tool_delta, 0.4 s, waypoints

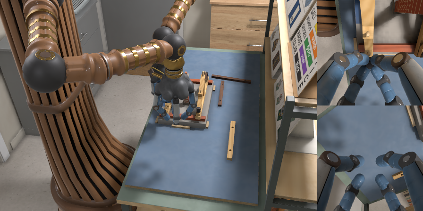R 17 832 1017, 0 100 0, 100 0 4, 37, tips 0 -28 179, 28 0 179, 0 29 179, -29 0 179. L -14 905 1232, 0 100 1, 84 0 53, 11, tips 0 15 179, 16 0 179, -1 -16 179, -15 0 179. Base. Camera 1052, -3 61 79, 100 5 0

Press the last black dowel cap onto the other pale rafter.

R500500500500500500499t500500500i500501500m500500500r500500500 L500496512500499500489t499493496i488500494m501510495r507499496 B500500500
